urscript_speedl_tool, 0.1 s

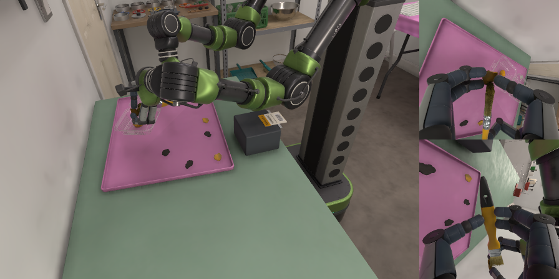R -101 411 671, 35 51 -79, 36 -85 -39, 15, tips 0 -16 129, 12 16 130, -12 16 130. L -234 399 607, -57 79 25, -35 -50 79, 13, tips 0 16 129, 12 -13 131, -12 -15 131. Base. Camera 1411, -5 64 77, 100 7 0

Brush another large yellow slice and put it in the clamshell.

speedl(in_tool([-0.037, 0.011, 0.000, 0.00, 0.00, 0.00]), a=5) # right
rq_move(255) # right
set_thumb([0.000, 0.000, 0.000]) # right
set_index([0.000, 0.000, 0.000]) # right
set_middle([0.000, 0.000, 0.000]) # right
speedl(in_tool([0.000, 0.000, 0.000, 0.00, 0.00, 0.00]), a=5) # left
rq_move(255) # left
set_thumb([0.000, 0.000, 0.000]) # left
set_index([0.000, 0.000, 0.000]) # left
set_middle([0.000, 0.000, 0.000]) # left
set_base([0.000, 0.000, 0.00])
